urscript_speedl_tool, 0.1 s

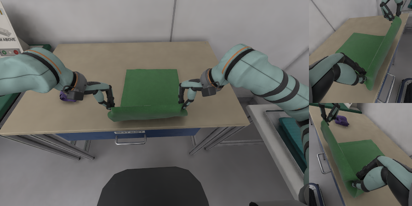R 98 358 233, -16 93 -33, -53 20 83, 0, tips 13 29 105, 18 40 105, 4 39 105. L -147 356 221, 19 93 -31, -45 -20 -87, 0, tips 11 -39 104, 19 -44 106, 3 -36 103. Base. Head -3 49. Camera 630, 1 83 55, 100 -1 0

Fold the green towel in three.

speedl(in_tool([0.000, 0.000, 0.000, 0.00, 0.00, 0.00]), a=5) # right
rq_move(255) # right
set_thumb([0.000, 0.000, 0.000]) # right
set_index([0.000, 0.000, 0.000]) # right
set_middle([0.000, 0.000, 0.000]) # right
speedl(in_tool([0.000, 0.000, 0.000, 0.00, 0.00, 0.00]), a=5) # left
rq_move(255) # left
set_thumb([0.000, 0.000, 0.000]) # left
set_index([0.000, 0.000, 0.000]) # left
set_middle([0.000, 0.000, 0.000]) # left
set_base([0.000, 0.000, 0.00])
set_head([0.00, 0.00])
